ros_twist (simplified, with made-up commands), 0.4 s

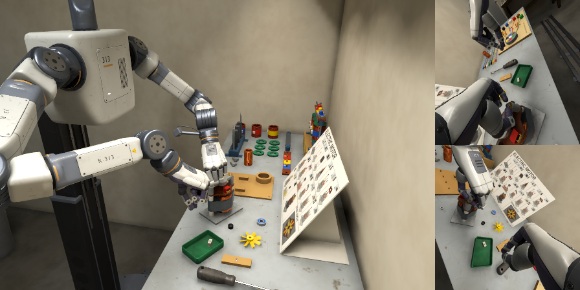R 441 -202 178, -2 -1 -100, 86 50 -2, 0, tips 13 38 123, 19 48 125, 7 44 68, -10 41 61, -21 40 55. L 439 -16 133, 7 4 -100, -39 92 1, 4, tips 17 -33 106, 18 -61 107, 6 -43 74, -10 -40 65, -21 -39 59. Base. Camera 668 -846 644, -22 89 -39, 97 24 -1

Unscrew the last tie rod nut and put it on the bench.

right_twist: {linear: {x: 0.000, y: 0.000, z: 0.000}, angular: {x: 0.00, y: 0.00, z: 0.00}}
right_gripper: {position: 0.000}
right_thumb: {thumb_x: 0.000, thumb_y: 0.000, thumb_z: 0.000}
right_index: {index_x: 0.000, index_y: 0.000, index_z: 0.000}
right_middle: {middle_x: 0.000, middle_y: 0.000, middle_z: 0.000}
right_ring: {ring_x: 0.000, ring_y: 0.000, ring_z: 0.000}
right_little: {little_x: 0.000, little_y: 0.000, little_z: 0.000}
left_twist: {linear: {x: 0.000, y: -0.003, z: 0.001}, angular: {x: -0.01, y: -0.01, z: -1.41}}
left_gripper: {position: 0.000}
left_thumb: {thumb_x: 0.002, thumb_y: -0.003, thumb_z: 0.002}
left_index: {index_x: 0.004, index_y: 0.019, index_z: 0.003}
left_middle: {middle_x: 0.000, middle_y: 0.000, middle_z: 0.000}
left_ring: {ring_x: 0.000, ring_y: 0.000, ring_z: 0.000}
left_little: {little_x: 0.000, little_y: 0.000, little_z: 0.000}
cmd_vel: {linear: {x: 0.000, y: 0.000}, angular: {z: 0.000}}
